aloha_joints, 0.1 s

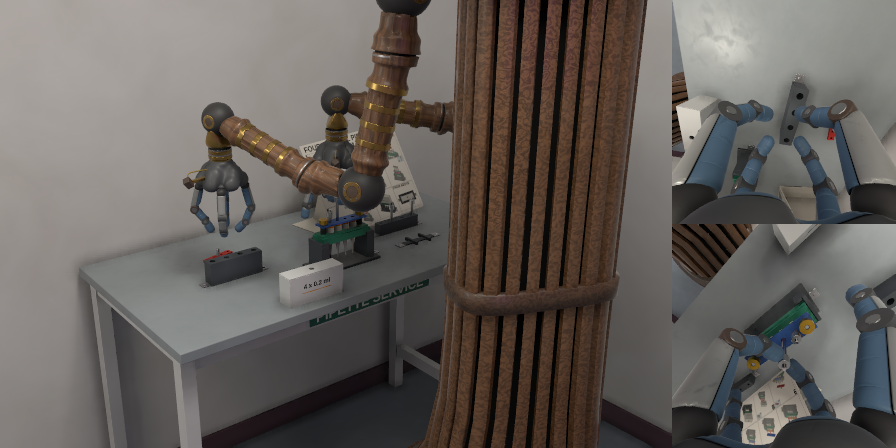R joints -25 36 -55 80 30 -101 51, 416 317 180, 0 0 -100, 87 49 0, 10, tips 0 -14 162, 115 0 177, 0 16 162, -124 0 174. L joints -70 -8 120 109 8 -112 -146, 355 631 167, 0 0 -100, 15 99 0, 50, tips 0 35 179, 35 0 179, 0 -35 179, -35 0 178. Torso joints 591. Base. Camera -1631 800 909, 91 -21 -35, -23 -97 -1
[-1.221, -0.146, 2.091, 1.900, 0.141, -1.963, -2.540, 0.26, 0.000, 0.035, 0.179, 0.035, 0.000, 0.179, 0.000, -0.035, 0.179, -0.035, 0.000, 0.178, -0.436, 0.636, -0.969, 1.389, 0.515, -1.755, 0.888, 0.05, 0.000, -0.014, 0.162, 0.115, 0.000, 0.177, 0.000, 0.016, 0.162, -0.124, 0.000, 0.174, 0.591, 0.000, 0.000, 0.000]

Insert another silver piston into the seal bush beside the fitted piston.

[-1.221, -0.146, 2.091, 1.900, 0.141, -1.964, -2.540, 0.26, 0.000, 0.035, 0.179, 0.034, 0.000, 0.178, 0.000, -0.036, 0.179, -0.035, 0.000, 0.179, -0.436, 0.633, -0.970, 1.382, 0.512, -1.746, 0.884, 0.00, 0.000, -0.007, 0.158, 0.116, 0.000, 0.177, 0.000, 0.006, 0.155, -0.123, 0.000, 0.174, 0.591, 0.000, 0.000, 0.000]
